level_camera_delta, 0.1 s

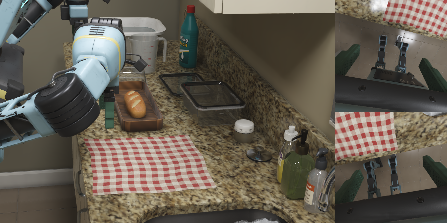R -129 563 1278, 0 100 0, 23 0 -97, 110. L -234 465 1527, 0 100 0, 23 0 -97, 110. Base. Camera 787, 2 40 92, 100 -4 0

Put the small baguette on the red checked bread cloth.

R499499501500500500500 L498500501500500500500 B515485490
